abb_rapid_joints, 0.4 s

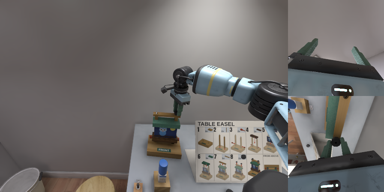R joints 112 53 -100 73 -84 90 -63, 540 -423 277, 0 0 -100, 99 -12 0, 28. L joints 105 31 -19 85 53 -78 50, 579 284 776, 93 -37 -4, 26 70 -66, 110. Torso joints 501. Base. Camera 119 -37 655, 81 -36 -46, -41 -91 0
T_ROB_R: MoveAbsJ [112.2,53.0,-99.7,73.5,-83.8,90.4,-63.0], vmax, fine, tool0;
T_ROB_R: g_MoveTo 28.3;
T_ROB_L: MoveAbsJ [105.4,31.0,-18.6,85.0,53.3,-77.6,50.2], vmax, fine, tool0;
T_ROB_L: g_MoveTo 110.0;
Set_torso [500.7];
Set_base [0.0,0.0,0.0];

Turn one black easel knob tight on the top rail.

T_ROB_R: MoveAbsJ [112.2,52.8,-100.2,73.2,-83.5,90.2,-8.8], vmax, fine, tool0;
T_ROB_R: g_MoveTo 0.0;
